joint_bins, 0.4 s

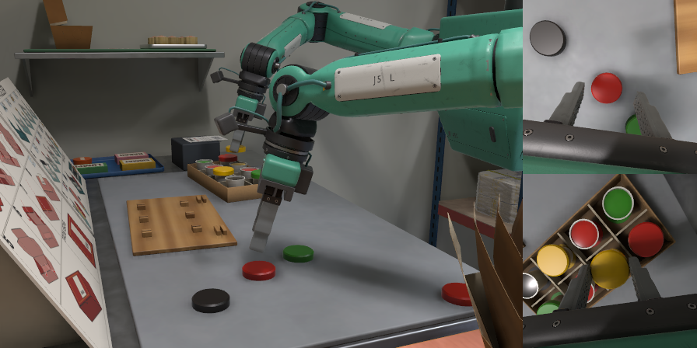R joints 114 47 -120 110 -95 69 -104, 605 -258 102, 27 -7 -96, -24 -97 0, 47. L joints 97 53 -104 102 83 -68 38, 645 290 72, 27 -6 -96, -22 -98 0, 63. Torso joints 519. Base. Camera 770 993 332, -17 -96 -23, -98 18 0

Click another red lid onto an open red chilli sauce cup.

120 128 125 132 118 122 135 88 116 127 126 125 118 138 130 145 128 128 128 128
